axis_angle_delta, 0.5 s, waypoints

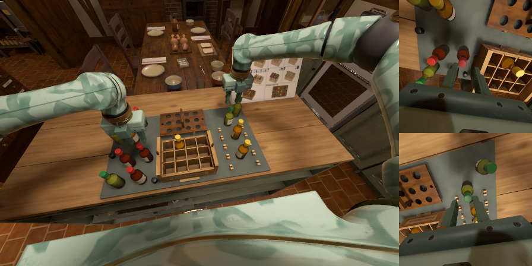R 539 -228 169, 1 0 -100, 0 -100 0, 34. L 394 166 170, -1 0 -100, 0 -100 0, 34. Base. Camera 110 -11 572, 57 -9 -82, -16 -99 0

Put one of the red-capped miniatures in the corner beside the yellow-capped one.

right position: 0.0 0.0 0.0
left position: 0.0 0.8 -0.6
base: 0.0 0.0 0.0
